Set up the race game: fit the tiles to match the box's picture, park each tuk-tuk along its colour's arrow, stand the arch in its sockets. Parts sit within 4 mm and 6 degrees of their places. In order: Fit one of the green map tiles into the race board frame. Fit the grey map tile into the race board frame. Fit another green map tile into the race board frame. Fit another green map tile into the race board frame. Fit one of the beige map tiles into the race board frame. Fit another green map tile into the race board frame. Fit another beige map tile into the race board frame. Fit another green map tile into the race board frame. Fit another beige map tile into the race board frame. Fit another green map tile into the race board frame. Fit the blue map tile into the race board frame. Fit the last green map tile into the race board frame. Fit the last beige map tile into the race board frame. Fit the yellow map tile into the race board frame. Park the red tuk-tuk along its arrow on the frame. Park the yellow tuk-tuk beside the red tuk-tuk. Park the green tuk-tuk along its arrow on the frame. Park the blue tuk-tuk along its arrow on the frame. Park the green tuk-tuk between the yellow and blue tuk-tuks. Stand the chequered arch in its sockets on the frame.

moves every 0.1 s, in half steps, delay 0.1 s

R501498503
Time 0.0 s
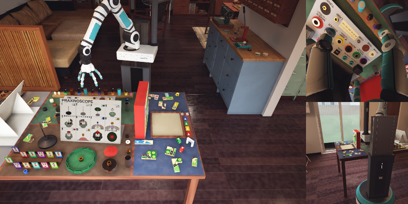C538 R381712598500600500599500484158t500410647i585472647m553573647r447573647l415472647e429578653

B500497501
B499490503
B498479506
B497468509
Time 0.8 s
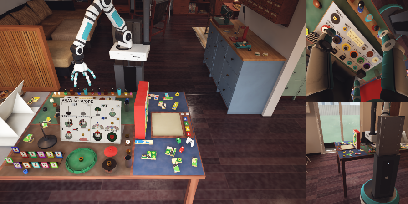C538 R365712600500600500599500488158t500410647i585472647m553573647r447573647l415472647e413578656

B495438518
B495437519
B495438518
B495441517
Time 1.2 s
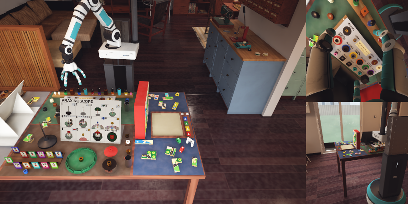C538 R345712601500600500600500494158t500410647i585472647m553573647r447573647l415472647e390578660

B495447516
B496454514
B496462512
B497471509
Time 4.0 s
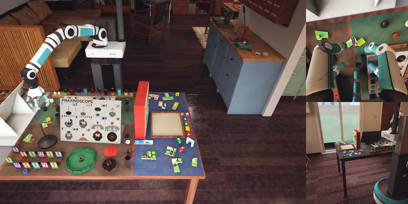C538 R302731545500600500587499549074t500448647i540487647m524534647r476534647l460487647e346626627

Rt500510499i489504499m493490499r507490499l511504499
Rt500511499i488503499m493490499r507490499l511504499
Rt500511500i488503500m493491500r507491500l511504500
Rt500511500i490503500m497496500r503496500l510503500
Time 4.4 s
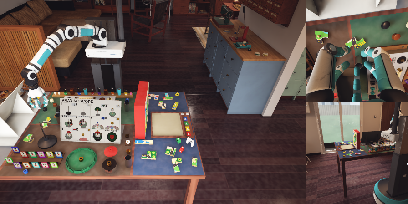C538 R302732544500600500587500549046t500462646i526491647m516522647r484522647l473492647e346626626

Rt500511500i495502500m497496500r503496500l505501500
R501496503t500511500i497501500m498497500r502497500l504501500
R503496503t500506500i498501499m499499499r501499499l502500499
R503496503t500503498i493502497m495493497r505493497l507502497
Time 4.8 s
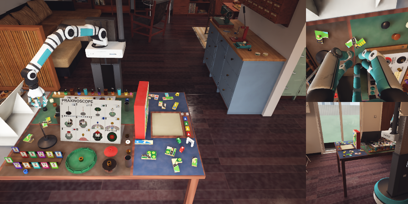C538 R302732545500600500587500549029t500476647i519494647m512517647r488517647l481494647e346626626

Rt500501500i499500500m499499500r501499500l501500500
Rt500504501i501500501l499500501
Rt500504499i496501498m498497498r502497498l504501498
R501500503t500501500i502500500m501501500r499501500l498500500
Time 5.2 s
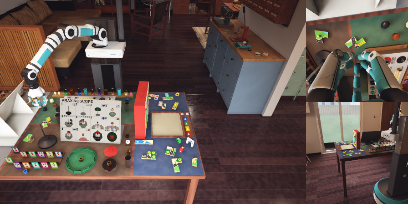C538 R302732545500600500587500549023t500479647i517494646m511515646r489515646l483494646e346626626

R501512503t500501500i501500500m501500500r499500500l499500500e500516500
R501528503i503499502m502502502r498502502l497499502e500532500
R501542503e498546499
R501548503e499550497
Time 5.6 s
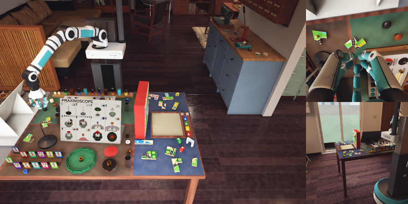C538 R302736545500600500587500549023t500480646i518494646m511515646r489515646l482494646e346629626

R501548503e499550497
R501540503e498546499
R499538502e500544500
R501538503e500542500
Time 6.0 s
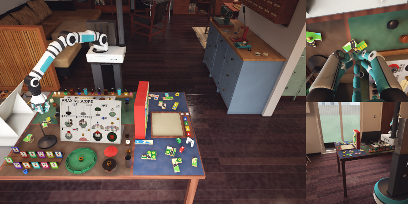C538 R302746545500600500587500549023t500481646i518494647m512516647r488516647l482494647e346639626

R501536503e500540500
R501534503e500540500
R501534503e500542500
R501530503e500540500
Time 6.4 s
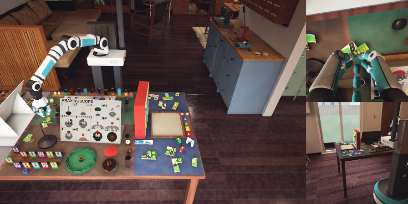C538 R302755545500600500587500549023t500481646i518494647m512516647r488516647l482494647e346647626

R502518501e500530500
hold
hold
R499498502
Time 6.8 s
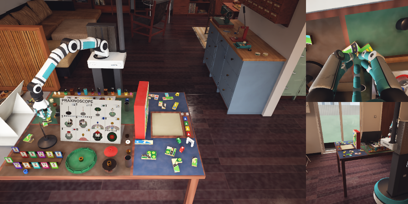C538 R302758545500600500587500549023t500481646i518494647m512516647r488516647l482494647e346652626

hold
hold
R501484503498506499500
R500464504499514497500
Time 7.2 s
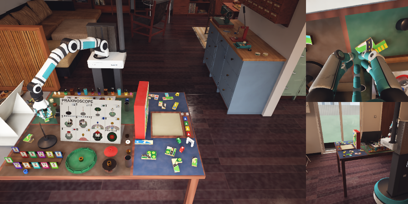C538 R302758545500600500587500549023t500481646i518494647m512516647r488516647l482494647e346652626

R498434510500526496500
R497418518501536496500
R493426536501540496500
R491452550502538494500
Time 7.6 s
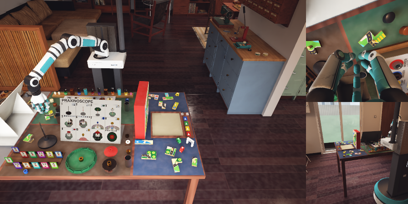C538 R302744547502600500596498530023t500481646i518494647m512516647r488516647l482494647e346645630

R491490557502530494500
R491522550501522496500
R494556532
R499572513
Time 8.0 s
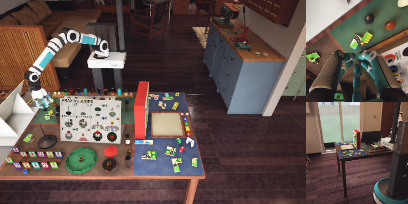C538 R300745558505600500599495510023t500481646i518494647m512516647r488516647l482494647e345636635

R501570503502500501500
R502552501
R501530503
R501514503
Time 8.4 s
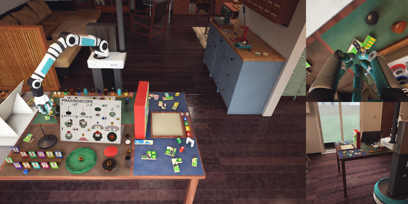C538 R300758558505600501599495509023t500481646i518494647m512516647r488516647l482494647e343643633

R501506503
hold
hold
hold
R501506515
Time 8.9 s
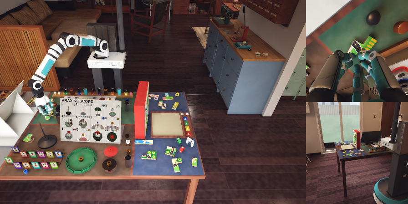C538 R300760558505600501599495509023t500481646i518494647m512516647r488516647l482494647e343644632

R499516530
R498530533500498500500
R500538528t500501501i498501500m498498500r502498500l502501500
R502532516t500505501i494502500m496496500r504495500l506502500
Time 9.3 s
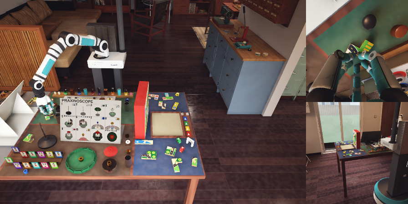C538 R300763563505600500599495510023t500481646i518494647m512516647r488516647l482494647e342643633

R502518505t500505500m496495500
R501506503t500507499i494502499m496495499r504495499l506502499
R501502503t500506499i494502499m496495499r504495499l506502499
Rt500505500i494502500m497495500r503495500l506502500
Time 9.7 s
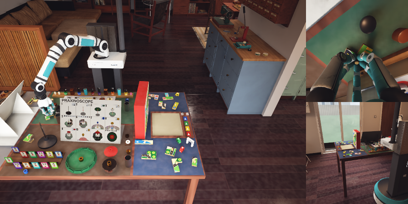C538 R300768564505600501599495510012t500486647i513496647m508511647r492511647l487496647e341645633

Rt500503498i495501497m498496497r503496497l505501497
Rt500507495i489503492m493490492r507490492l511503492
Rt500512491i483505487m489485487r511485487l517505487
Rt500513492i482506488m489485488r511485488l518506488
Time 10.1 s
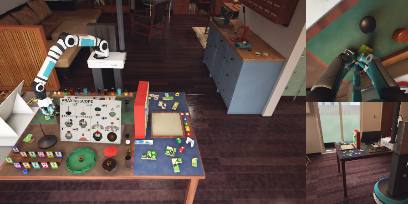C538 R300768565505600501599495510008t500488647i511496647m507510647r493510647l489496647e341645633

Rt500512493l517506489
R502488501m490486489r510486489
R500474500
R499444502
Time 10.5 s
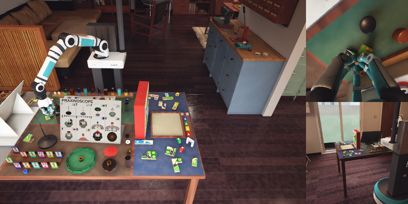C538 R300768565505600501599495510006t500489646i511497646m506509646r494509646l489497646e341644633

R501412503
R501392503
R501388503
R508402514500504500500
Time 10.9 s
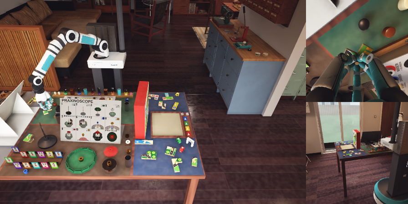C538 R300752565505600500599495510006t500489646i511496646m506509646r494509646l489497646e344635637

R521424534500510500500
R537444561502520501500
R551454584501530503500
R559460598501536503500
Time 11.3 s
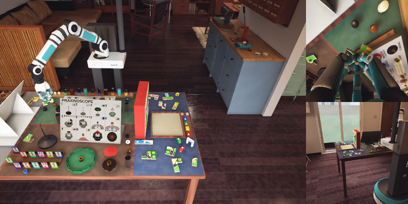C538 R304735571505600500600495503006t500489646i511496646m506509646r494509646l489497646e349621645

R560462600501540503500
R553470587501540503500
R540478563501540503500
R525486540501534503500
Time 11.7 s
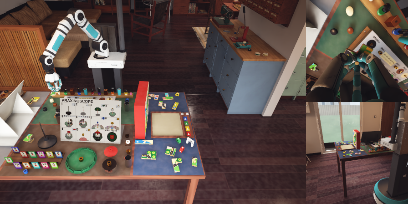C538 R316728591502600499597498475006t500489646i511496646m506509646r494509646l489497646e359606661

R513490522502524501500
R506494513502514501500
hold
R499498502500502500500
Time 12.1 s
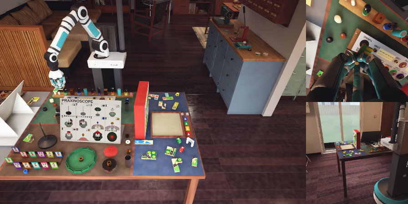C538 R320726596500600500590500457006t500489646i511496646m506509646r494509646l489497646e363602666

hold
hold
hold
B500501500
B500506500
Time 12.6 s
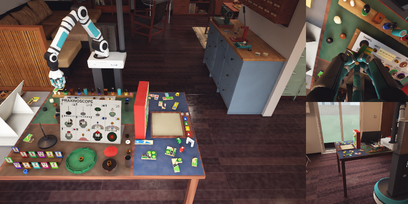C538 R320726596500600500590500456006t500489646i511496646m506509646r494509646l489497646e363602666

R501498503 B500516500
B500527500
B500538501
Rl517505489 B500547501
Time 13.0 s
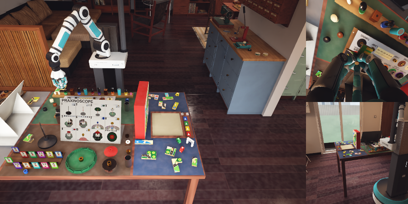C538 R325726596501600500590499456006t500489646i511496646m506509646r494509646l489497646e369602666

B500555501
B501561501
B501566501
B500568501
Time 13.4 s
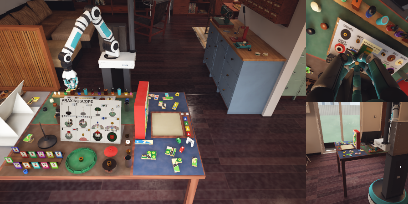C538 R348726596500600500590499456006t500489646i511496646m506509646r494509646l489496646e392602665

B500568501
B500566501
B501563501
B500557501
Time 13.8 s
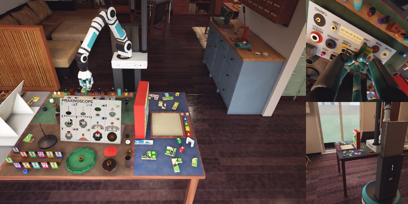C538 R378726596500600500590500457006t500489646i511496646m506509646r494509646l489496646e421602665

B500550501
B500541501
B501532501
B500521500
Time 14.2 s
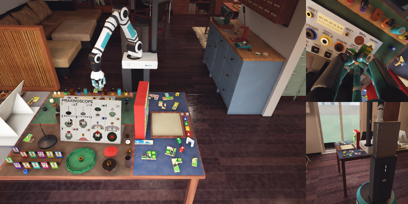C538 R400726595500600500590500457006t500489646i511496646m506509646r494509646l489496646e443602665

B500510500
hold
hold
hold
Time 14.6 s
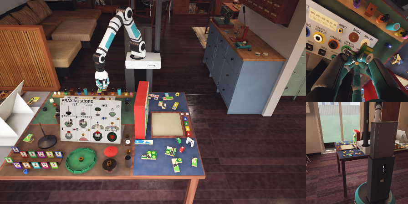C538 R406726595500600500590500457006t500489646i511496646m506509646r494509646l489496646e448602665

hold
hold
hold
hold
